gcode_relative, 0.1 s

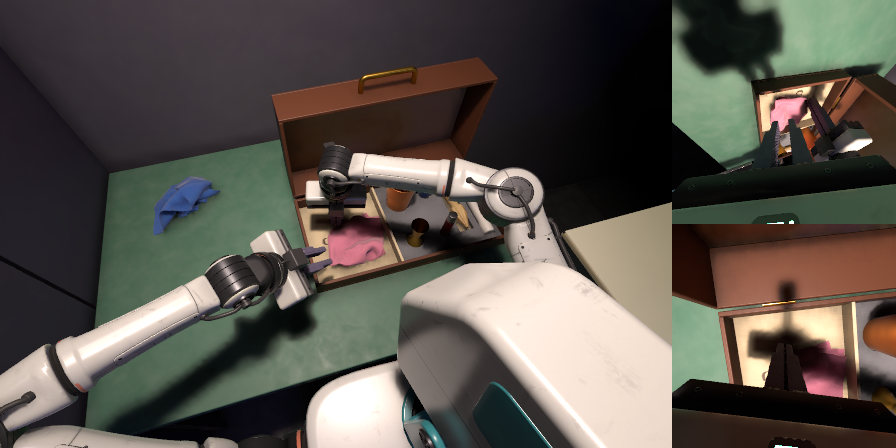R 543 30 847, 17 -3 -99, -21 -98 -1, 2. L 398 91 939, 39 -56 -73, 92 27 29, 18. Base. Camera 81 128 1584, 52 -11 -85, -22 -98 -1

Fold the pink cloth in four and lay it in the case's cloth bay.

T1 G91 G1 X-2.3 Y-1.3 Z7.4 A1.5 B0.1 C-0.5 S3.7
